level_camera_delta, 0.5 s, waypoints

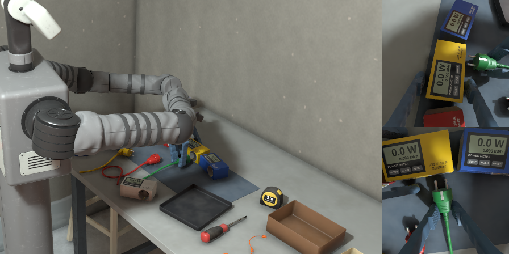R 23 1061 1788, 8 99 7, 66 0 -75, 23. L 62 1063 1900, 37 82 -44, -76 0 -65, 82. Camera 1089, 3 46 89, 100 -6 0

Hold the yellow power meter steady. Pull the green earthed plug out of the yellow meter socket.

R499472499500500500477 L496470505
